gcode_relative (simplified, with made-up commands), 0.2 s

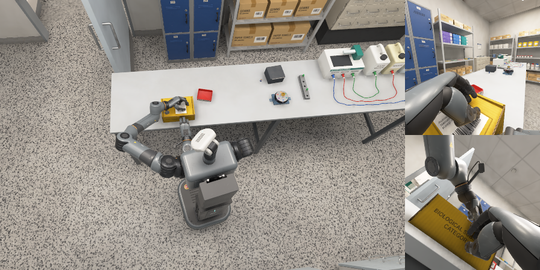R 464 42 951, 83 -15 -53, 52 -10 85, 14, tips 17 32 123, 25 62 124, 6 62 124, -13 40 67. L 538 -1 1007, -29 -63 -72, -67 67 -32, 21, tips 17 -30 122, 25 -68 124, 6 -68 124, -13 -40 67. Base. Camera -316 195 2639, 35 -14 -93, -30 -95 3

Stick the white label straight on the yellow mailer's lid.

T1 G91 G1 X0.0 Y0.0 Z0.0 A0.0 B0.0 C0.0 S15.1
T2 G91 G1 X4.4 Y1.5 Z16.0 A0.0 B0.0 C0.0 S36.7
T2 M100 (thumb) -0.5 2.7 0.1
